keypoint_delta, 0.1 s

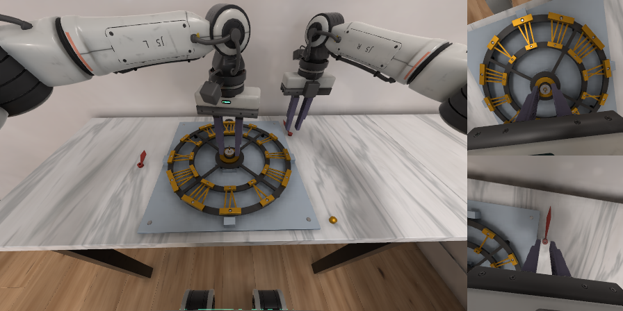R 205 315 449, 0 100 0, 100 0 2, 23. L -11 298 311, 0 100 0, -99 0 14, 32. Base. Head 0 46. Camera 355, 0 72 70, 100 0 0

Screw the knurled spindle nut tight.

R500500500 L500500499503500476497500527 B500500500 E500500
